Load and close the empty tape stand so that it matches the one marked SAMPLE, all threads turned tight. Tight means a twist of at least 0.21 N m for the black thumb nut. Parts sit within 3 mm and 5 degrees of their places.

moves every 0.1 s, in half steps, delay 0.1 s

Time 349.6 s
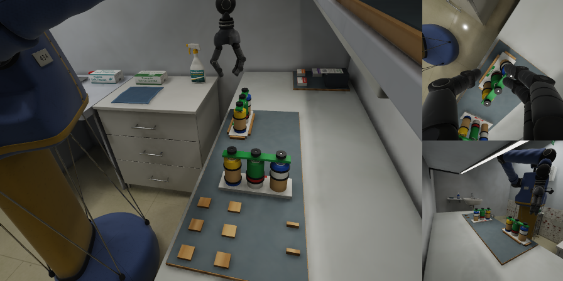C534 R510589516500600500596500528045t500465677i515533678m485533678e483477414

done
